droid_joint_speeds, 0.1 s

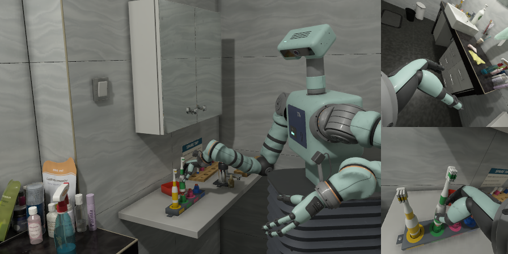R joints 18 13 -18 112 12 -108 132, 512 -215 886, 53 22 -82, 39 -92 1, 11, tips 13 23 104, 13 54 105, 5 38 52. L joints -58 56 49 132 98 -38 96, 295 457 1033, 64 -68 -37, -52 -73 45, 81, tips 13 10 103, 18 -89 104, 3 -89 105. Torso joints 275. Base. Camera 510 1225 1401, -3 -98 -19, -100 3 -3

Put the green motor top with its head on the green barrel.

[-0.03, -0.01, -0.12, -0.17, -0.27, 0.16, 0.19, 1.00, 0.000, 0.000, 0.000, 0.000, 0.000, 0.000, 0.000, 0.000, 0.000, 0.00, 0.00, 0.00, 0.00, -0.01, 0.00, 0.01, 0.00, 0.000, 0.000, 0.000, 0.000, 0.000, 0.000, 0.000, 0.000, 0.000, 0.000, 0.000, 0.000, 0.00]
